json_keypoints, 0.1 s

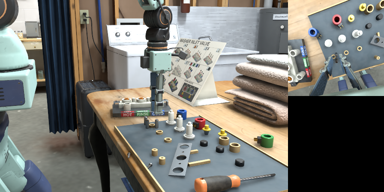R 463 82 844, -1 0 -100, -1 -100 0, 25. Camera 160 -765 1112, 28 93 -25, 96 -29 0
{"arm": {"points": [463.7, 81.9, 964.5, 463.1, 104.6, 844.5, 462.5, 59.3, 844.5]}}

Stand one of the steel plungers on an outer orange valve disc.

{"arm": {"points": [463.6, 81.8, 958.7, 462.9, 104.1, 838.7, 462.3, 58.7, 838.8]}}
